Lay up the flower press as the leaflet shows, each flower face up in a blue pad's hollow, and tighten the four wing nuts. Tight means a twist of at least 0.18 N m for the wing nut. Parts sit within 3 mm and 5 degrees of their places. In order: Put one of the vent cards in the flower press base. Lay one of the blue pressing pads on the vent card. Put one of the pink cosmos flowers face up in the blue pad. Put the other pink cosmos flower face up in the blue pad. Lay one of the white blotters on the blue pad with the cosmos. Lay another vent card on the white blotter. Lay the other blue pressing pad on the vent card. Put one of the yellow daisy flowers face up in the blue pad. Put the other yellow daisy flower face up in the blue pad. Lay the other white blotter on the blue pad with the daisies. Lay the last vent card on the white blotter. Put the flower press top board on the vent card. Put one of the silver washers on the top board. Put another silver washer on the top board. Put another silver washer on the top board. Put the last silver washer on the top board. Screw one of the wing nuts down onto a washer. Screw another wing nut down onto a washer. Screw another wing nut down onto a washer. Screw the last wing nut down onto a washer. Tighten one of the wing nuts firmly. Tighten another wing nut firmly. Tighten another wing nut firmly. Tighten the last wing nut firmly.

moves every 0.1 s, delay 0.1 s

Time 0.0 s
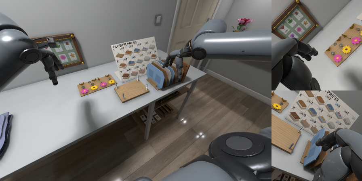C543 R547573364499600500462500593096t517487622i529606624m506607625r482607621e607512267 L414564342500600499537500407096t517513622i529394623m506393625r482393621e384563253 E478543

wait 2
Rr501490501
Rr504458495
Rr505437468
Rr504448448
Rr501476454
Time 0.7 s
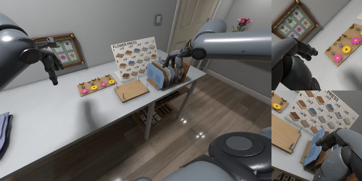C543 R547573364499600500462500593096t517487622i529606624m506607625r486564614e607512267 L414564342499600499537500407096t517513622i529394623m506393625r482393621e384563253 E478543

Rr500496476
Rr500500492
hold
Rt500506502i499494501m500494500 L501496495
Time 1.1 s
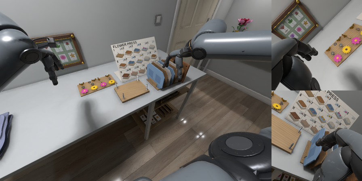C543 R547573364499600500462500593096t517487622i529606624m506607625r487540568e607512267 L414564342499600499537500407096t517513622i529394623m506393625r482393621e384563253 E478543

Rt500511502i499489501m500488500 L503490489
Rt500512502i499489501m500488500 L505483479e492487489
Rt500512500i499488500m500488500 L507476469e486472479
Rt500510500i499488500m500488500 L509474463e484462471
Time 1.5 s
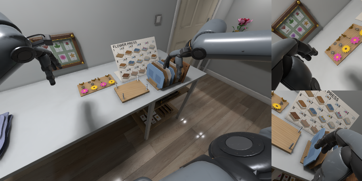C543 R547573364499600500462500593083t517497624i528595625m506597625r487540567e607512267 L416560337499600500537500407096t517513622i529394623m506393625r482393621e382561251 E478543

Rt500509500i499489500m500488500 L510477460e487464468
Rt500511500i499489500m500488500 L509484464e491472471
Rt500510500i499488500m500488500 L507490473e495483479
Rt500509500i499488500m500488500 L504494485e497490487
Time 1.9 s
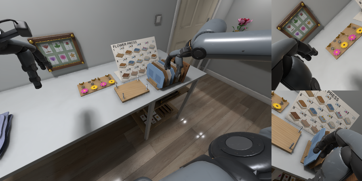C543 R547573364499600500462500593057t517509624i527582625m506582625r487540567e607512268 L419551322499600500537500407096t517513622i529394623m506393625r482393621e376546238 E478543

Rt500509500i499488500m500488500 L501498494
Rt500509500i499488500m500488500
Rt500510500i499494500m500495500
Rt500512500i500495500m500494500
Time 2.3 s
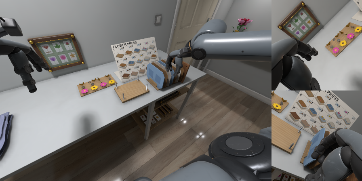C543 R547573364499600500462500593030t517520624i525567625m506567625r487540567e607512267 L420549317500600499537500407096t517513622i529394623m506393625r482393621e376544234 E478543

Rt500506499i500495499m500496499r500500499
R501499501t500501500i500498500m500498500
R504497506500499500500t500501500m500499500
R508495512500497500500t500510498i500497499m500496499r500500499
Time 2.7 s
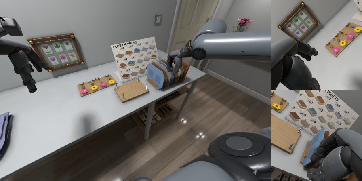C543 R547573364499600500463500593015t517529624i525560625m506562624r487540566e607512268 L420549317500600499537500407096t517513622i529394623m506393625r482393621e376544235 E478543

R512493517500496499500t500503500i500501500m500499500r500500501e506513512
R515492522500494499500t500501500i500501500m500501500r500500501e507518516
R518493526499491499500e506519521
R518495527499489499500e504521525
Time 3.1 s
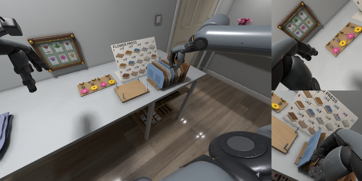C543 R552570372500600500457500590011t517533623i525561625m506560624r487540567e609517273 L420549317500600499537500407096t517513622i529394623m506393625r482393621e376544235 E478543

R516497528498486500500
R513501528498483501500
R509505527498481501500
R504507524498478501500e490520535
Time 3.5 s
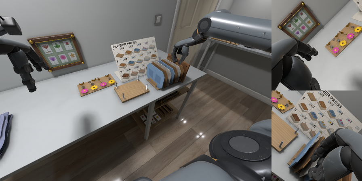C543 R559569384500600497438502579013t517532624i525561625m506562624r487540567e610526285 L420549317500600499537500407096t517513622i529394623m506393625r482393621e376544235 E478543

R498507522499476503500e485515535
R492506520501475504500e482514534
R488507517502475504500e480514532
R485506515503476505500e478510529
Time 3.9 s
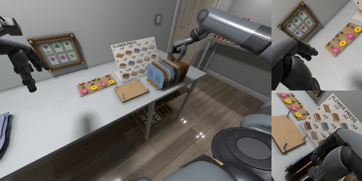C543 R558572394497600495415500552013t517532624i525561625m506562624r487540567e604534301 L420549317500600499537500407096t517513622i529394623m506393625r482393621e376544235 E478543

R484504512504478505500e478506525
R485502509505481504500e481506520
R486500507504485504500e483504515
R489500505503489504500e486501512
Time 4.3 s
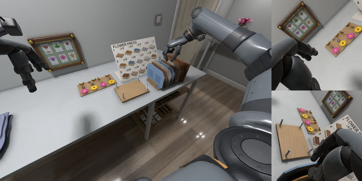C543 R551574399491600499403491521013t517532624i525561625m506562624r487540567e595538312 L420549317500600499537500407096t517513622i529394623m506393625r482393621e376544235 E478543

R493500503503492502500e491500507
R496500501502496501500
hold
hold
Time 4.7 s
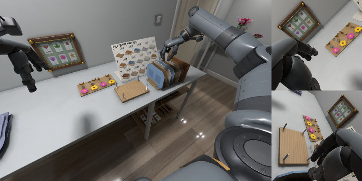C543 R547574401487599501401487508013t517532624i525561625m506562624r487540567e591538315 L420549317500600499537499407096t517513622i529394623m506393625r482393621e376544235 E478543

hold
B502500505
B506500515
B510500527
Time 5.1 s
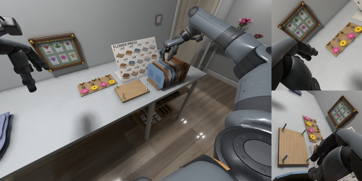C543 R547574401487599502401487508013t517532624i525561625m506562624r487540567e591539315 L420549317499600499537500407096t517513622i529394623m506393625r482393621e375544235 E478543

B513500537
R497500501 L497501500 B517501546
B520501554
R498500500 B523501561
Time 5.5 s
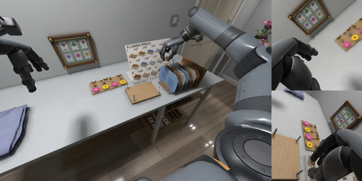C543 R547574401487599501401487508013t517532624i525561625m506562624r487540567e593539312 L420549317499600499537500407096t517513622i529394623m506393625r482393621e376544236 E478543

R498500500 L499501500 B525502566
B528502572
B529502575
R498499500 B530502577
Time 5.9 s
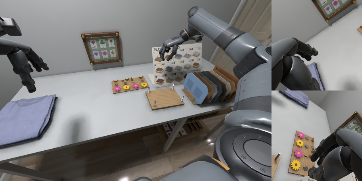C543 R547574401487599501401487508013t517532624i525561625m506562624r487540567e594539311 L420549317499600499537500407096t517513622i529394623m506393625r482393621e376544236 E478543

L499500499 B530502579
B530503579
B529502577
B528502572
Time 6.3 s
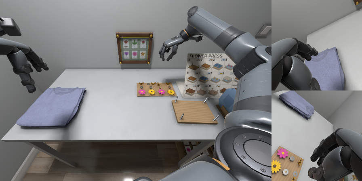C543 R547574401487599501401487508013t517532624i525561625m506562624r487540567e594538311 L420549317500600499537499407096t517513622i529394623m506393625r482393621e376544237 E478543

B526502566
B524502563
L501499499 B521502555
R501499499 B518501547
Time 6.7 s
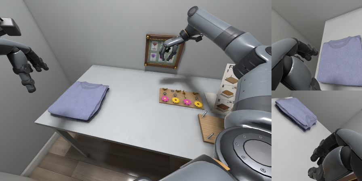C543 R547574401487599501401487508013t517532624i525561625m506562624r487540567e593538312 L420549317500600499537499407096t517513622i529394623m506393625r482393621e376544236 E478543

B515501537
L502499499 B512501529
R503500499 B508501520
B503501510
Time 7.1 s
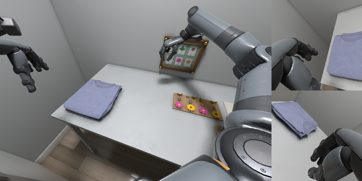C543 R547574401487599501401487508013t517532624i525561625m506562624r487540567e592538314 L420549317500600499537499407096t517513622i529394623m506393625r482393621e376544235 E478543

R502499498 L502499500 B497501507
B488501515
R501499498 L501499498 B478500531
R499498498 B469499549
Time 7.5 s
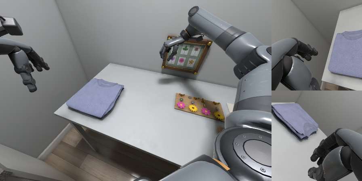C543 R547574401487599501401487508013t517532624i525561625m506562624r487540567e591538315 L421549317500600499537499407096t517513622i529394623m506393625r482393621e375544236 E478543

L497498495 B461498562
R497497497 L497499496 B454497569
R499499498 B450497574
B447496577
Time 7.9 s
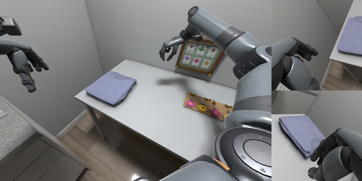C543 R547574401487599501401487508013t517532624i525561625m506562624r487540567e593539315 L420549317500600499537499407096t517513622i529394623m506393625r482393621e376544240 E478543

L502499499 B447496577
B448496575
B452496568
B458496560
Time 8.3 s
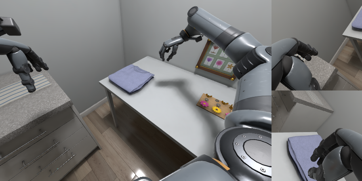C543 R547574401487599501401487508013t517532624i525561625m506562624r487540567e592539316 L420549317500600499537500407096t517513622i529394623m506393625r482393621e375544241 E478543

B465497548
R502501502 L502501503 B473498533
B483498519
R502502502
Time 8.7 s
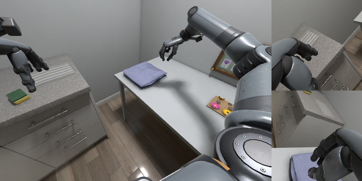C543 R547573401487599502401487508013t517532624i525561625m506562624r487540567e591539317 L420549317500600500537500407096t517513622i529394623m506393625r482393621e375544237 E478543

R502502502 L501501504
R501502503 L500501504
hold
hold
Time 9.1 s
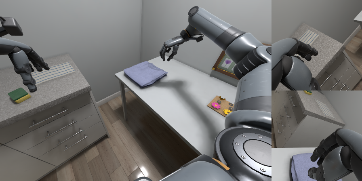C543 R548574401487599501401487508013t517532624i525561625m506562624r487540567e591538315 L421549317500600499537499407096t517513622i529394623m506393625r482393621e376544234 E478543

R500498498500500500500
hold
hold
hold
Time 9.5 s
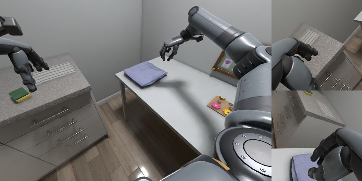C543 R548574401487599501401487508013t517532624i525561625m506562624r487540567e591539316 L421549317500600499537500407096t517513622i529394623m506393625r482393621e376544235 E478543

hold
B500500499
B497500495
B491500485
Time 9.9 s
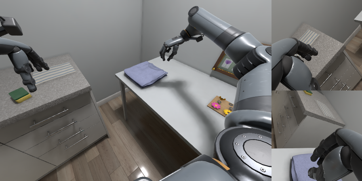C543 R548574401487599501401487508013t517532624i525561625m506562624r487540567e590539316 L421549317500600499537500407096t517513622i529394623m506393625r482393621e376544235 E478543

B485500472
R503498497 B479501458
L504498498 B473502447
R504499498 B468502438
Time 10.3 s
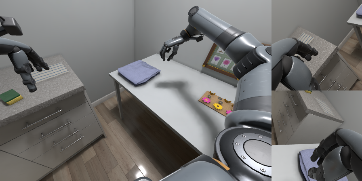C543 R548574401487599501401487508013t517532624i525561625m506562624r487540567e589539318 L421549317500600499537499407096t517513622i529394623m506393625r482393621e375544234 E478543

B464503431
L500499499 B460504425
B456504420
R501499498 B454505419
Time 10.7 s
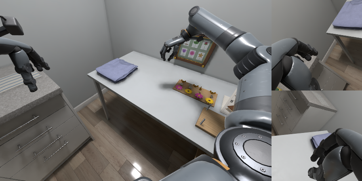C543 R548574401487599501401487508013t517532624i525561625m506562624r487540567e587538320 L421549317500600499537499407096t517513622i529394623m506393625r482393621e375544233 E478543

R501499498 B453505418
L500500499 B452505418
B452505421
B453505423
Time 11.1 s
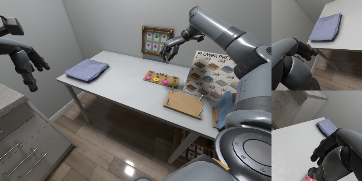C543 R548574401487599501401487508013t517532624i525561625m506562624r487540567e586539320 L421549318499600499537499407096t517513622i529394623m506393625r482393621e374544234 E478543

B456505427
B459505433
R498500501 L498500500 B462504441
B466503450
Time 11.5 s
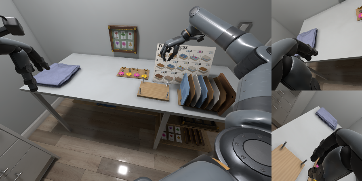C543 R548574401487599501401487508013t517532624i525561625m506562624r487540567e587539319 L421549318499600499537500407096t517513622i529394623m506393625r482393621e374544234 E478543

B471503458
R497499500 L497501500 B476503464
B482502473
B489502484
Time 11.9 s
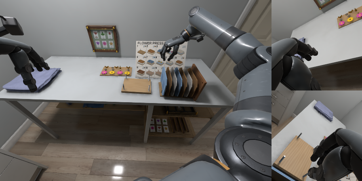C543 R548574401487599501401487508013t517532624i525561625m506562624r487540567e589539318 L421549318499600499537500407096t517513622i529394623m506393625r482393621e375544235 E478543

R496501502 L498501501 B495502494
hold
hold
hold
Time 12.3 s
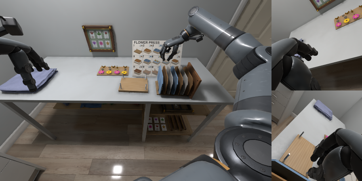C543 R547574401487599501401487508013t517532624i525561625m506562624r487540567e591539315 L421549317500600499537500407096t517513622i529394623m506393625r482393621e376544235 E478543

R502500499 L501499499
hold
hold
hold
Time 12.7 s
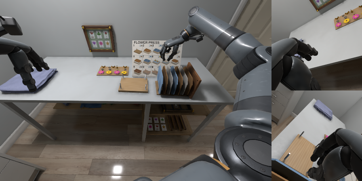C543 R548574401487599501401487508013t517532624i525561625m506562624r487540567e590539316 L420549317500600499537500407096t517513622i529394623m506393625r482393621e375544235 E478543

hold
hold
R501506499 B500500500
R502514499
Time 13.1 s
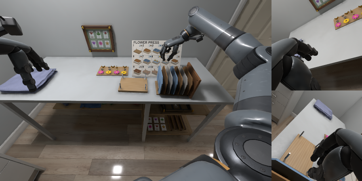C543 R548574401487599501401487508013t517532624i525561625m506562624r487540567e591539316 L421549317500600499537500407096t517513622i529394623m506393625r482393621e376544235 E478543

R503522499
R504526498
R503524498
R503517499
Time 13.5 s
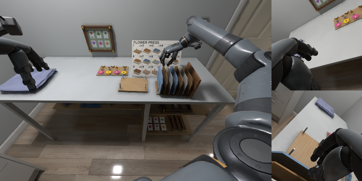C543 R549584400487599501401487508013t517532624i525561625m506562624r487540567e592541314 L421549317500600499537499407096t517513622i529394623m506393625r482393621e376544235 E478543

R501509499
hold
hold
hold
R505506502500499500500
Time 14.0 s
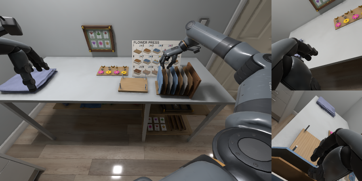C543 R549588400487599501401487508013t517532624i525561625m506562624r487540567e593543314 L421549317500600499537500407096t517513622i529394623m506393625r482393621e376544235 E478543

R508512503500498500500
R506514503500498500500
R504513502
R502512501500499500500
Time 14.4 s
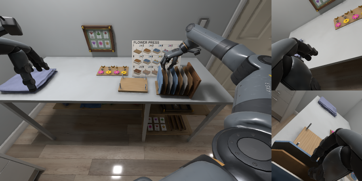C543 R551592401487599501401487506013t517532624i525561625m506562624r487540567e592545315 L421549317500600499537500407096t517513622i529394623m506393625r482393621e376544235 E478543

R500511500
R500507500
R500503500
hold
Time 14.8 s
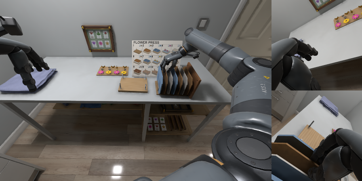C543 R552596401487599501401487505013t517532624i525561625m506562624r487540567e591547316 L421549317500600499537500407096t517513622i529394623m506393625r482393621e376544235 E478543

Rt500503500i500497500m500497500
Rt500505500i500495500m500495500
Rt500505500i499495500
Rt500505500i499494500m500495500
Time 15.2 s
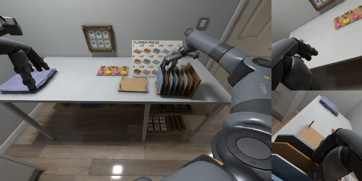C543 R552596401487599501401487505008t517535624i525559625m506559625r487540567e591547316 L421549317500600499537500407096t517513622i529394623m506393625r482393621e376544235 E478543

Rt500505500i499494500m500495500
Rt500501500i500496500m500495500
Rt500506498i500496499m500498499
Rt502517493i499492496m500494496r500500498
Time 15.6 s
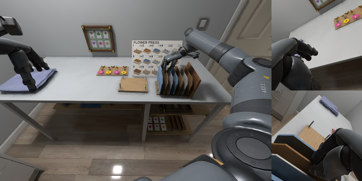C543 R552596401487599501401487505001t517537624i524555626m506555625r487540567e591547316 L421549317500600499537500407096t517513622i529394623m506393625r482393621e376544235 E478543

Rt504527488i499487494m500490494r500500497
Rt504528487i499485493m500488493
Rr500500497
Rr500500497
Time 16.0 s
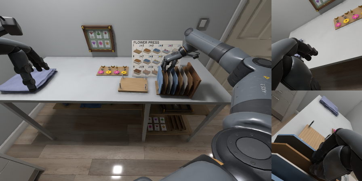C543 R552596401487599501401487505000t517540623i524554625m506554624r487540564e591547316 L421549317500600499537499407096t517513622i529394623m506393625r482393621e376544235 E478543

Rm500488493r500500497
Rr500500497
hold
R500498500500500499500r500501497
R499492500500500496500
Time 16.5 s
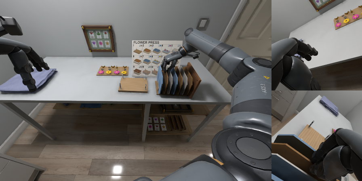C543 R552596401487599501401487505000t516540623i524554625m506554624r487540560e591547316 L421549317500600499537500407096t517513622i529394623m506393625r482393621e376544235 E478543

R499486500500500492500
R499479499499500491500r500501498e496486501
R498471499499500493500e495484501
R499460500500500496500
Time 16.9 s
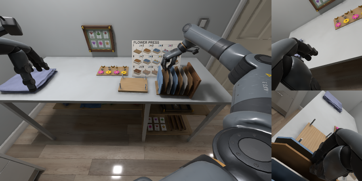C543 R552591401496600500400496505000t516540623i524554625m506554624r487541558e590543316 L421549317500600499537499407096t517513622i529394623m506393625r482393621e376544235 E478543

R500451500
R500447500
R499446499500500499500
R496448499501498498500
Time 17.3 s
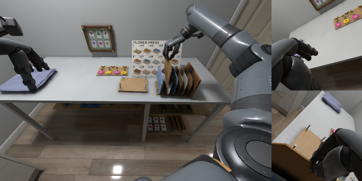C543 R552571401500600500400500505000t516540623i524554625m506554624r487542556e587537318 L421549317500600499537500407096t517513622i529394623m506393625r482393621e375544235 E478543

R493454498503495497500
R489472497505490494500e486486503
R486489496507487491500e494491499
R484498495508486491500
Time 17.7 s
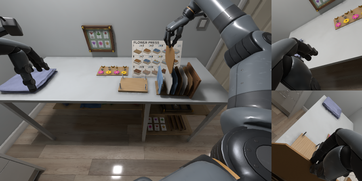C543 R549552401505600505400505497000t516540623i524554625m506554624r487542556e581530320 L421549317500600499537500407096t517513622i529394623m506393625r482393621e376544235 E478543

R484500495509486491500
R484501495508486491500
R484501495508485491500
R484501495508485491500
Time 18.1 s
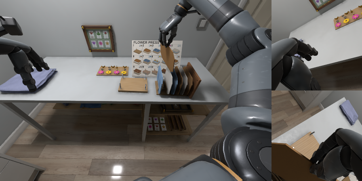C543 R543551399516597520405521478000t516540623i524554625m506554624r487542556e581529319 L421549317500600499537499407096t517513622i529394623m506393625r482393621e376544235 E478543

R484501495508486491500
R484500495508486491500
R485500495508485491500
R485501495508485491500
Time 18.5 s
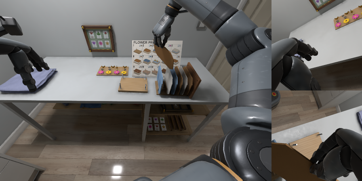C543 R536552397523590536416537461000t516540623i524554625m506554624r487542556e581529319 L421549317500600499537499407096t517513622i529394623m506393625r482393621e376544235 E478543

R484501495508486491500
R484503495508486492500e501497498
R483506494508486492500
R482511494509486491500
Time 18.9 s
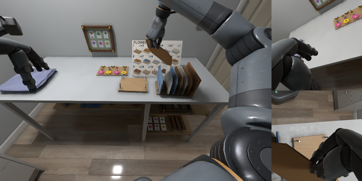C543 R529552396525581553432553449000t516540623i524554625m506554624r487542556e581528319 L421549317500600499537499407096t517513622i529394623m506393625r482393621e376544235 E478543

R480516494509486491500
R479521494508485491500
R478525493508485491500
R476530493508486491500
